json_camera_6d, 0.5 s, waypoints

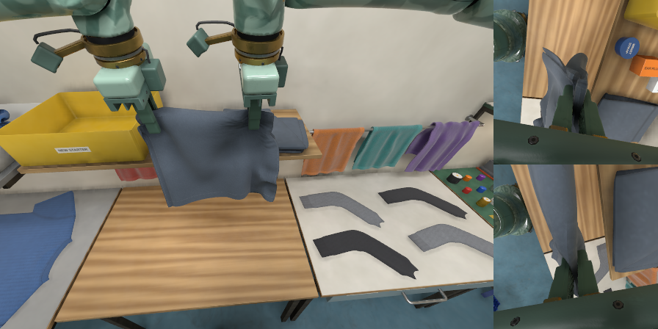R 13 -85 377, -1 59 80, -9 -80 59, 7. L -176 -77 369, -2 60 80, -9 -80 59, 9. Base. Head 0 42. Camera 832, 0 -74 -67
{"right": {"position": [0.013, -0.085, 0.377], "rotation": [-0.996, 0.066, -0.064, -0.091, -0.802, 0.590], "gripper": 0.007}, "left": {"position": [-0.176, -0.077, 0.369], "rotation": [-0.996, 0.059, -0.064, -0.086, -0.801, 0.592], "gripper": 0.009}, "base": [0.000, 0.000, 0.000], "head": [0.000, 0.734]}

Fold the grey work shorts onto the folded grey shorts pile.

{"right": {"position": [0.013, -0.129, 0.347], "rotation": [-0.996, 0.063, -0.067, -0.087, -0.884, 0.459], "gripper": 0.004}, "left": {"position": [-0.176, -0.122, 0.338], "rotation": [-0.996, 0.059, -0.065, -0.082, -0.885, 0.458], "gripper": 0.006}, "base": [0.000, 0.000, 0.000], "head": [0.000, 0.734]}
